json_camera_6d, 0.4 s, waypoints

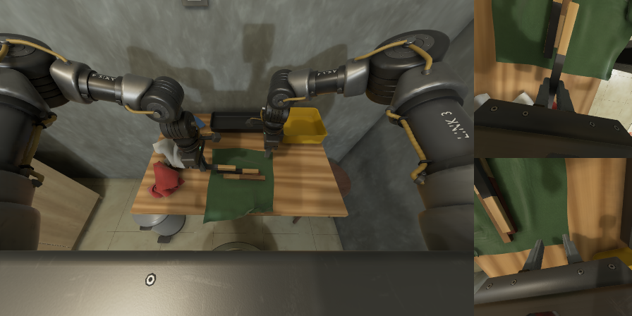R 126 -32 685, -1 58 82, 6 -81 58, 37. L -126 31 603, 15 57 81, -6 82 -57, 14. Base. Head 0 55. Camera 600, 0 -57 -82
{"right": {"position": [0.126, -0.032, 0.685], "rotation": [-0.998, -0.054, 0.031, 0.062, -0.814, 0.578], "gripper": 0.037}, "left": {"position": [-0.126, 0.031, 0.603], "rotation": [0.988, -0.037, -0.152, -0.057, 0.819, -0.570], "gripper": 0.014}, "base": [0.000, 0.000, 0.000], "head": [0.001, 0.961]}

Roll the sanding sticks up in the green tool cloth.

{"right": {"position": [0.135, -0.021, 0.717], "rotation": [-0.998, -0.050, 0.035, 0.061, -0.819, 0.571], "gripper": 0.037}, "left": {"position": [-0.059, 0.034, 0.606], "rotation": [0.989, -0.027, -0.145, -0.062, 0.819, -0.570], "gripper": 0.008}, "base": [0.000, 0.000, -0.001], "head": [0.013, 0.957]}
